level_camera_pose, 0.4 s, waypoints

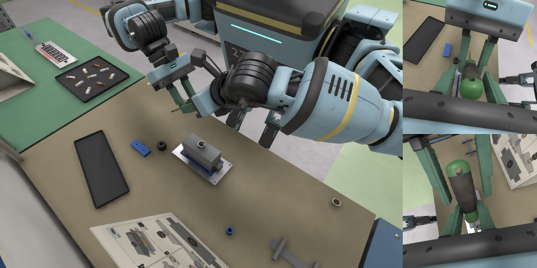R -35 403 418, 46 75 -47, -71 -1 -70, 28. L -19 377 400, -49 71 50, 71 0 70, 52. Base. Camera 1504, -1 78 62, 100 1 0
R491601355546575453429499430028 L495594350451571550571500570052 B500500500

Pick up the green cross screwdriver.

R491601355546575453429499430000 L495594350451571550571500570012
